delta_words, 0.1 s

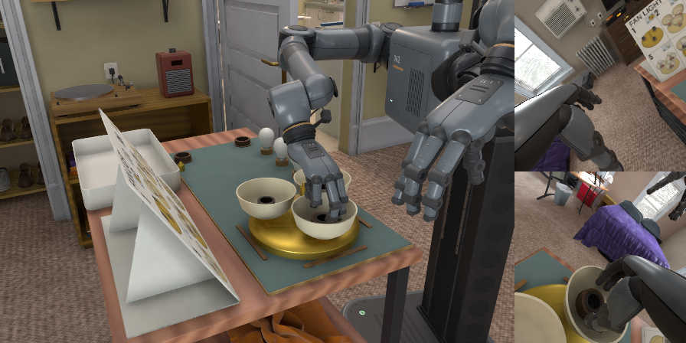R 116 422 752, 2 100 -5, 43 -5 -90, 53, tips 17 12 124, 27 81 125, 6 81 125, -13 40 66. L 217 241 474, 0 100 0, 88 -1 47, 96, tips 17 13 122, 29 -106 123, 6 -107 125, -18 -107 121. Camera 518, -1 41 91, 100 3 0

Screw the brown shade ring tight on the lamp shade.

R down 2 ccw 20 close 1t500500500i500501500m500500500r500500500 L right 0
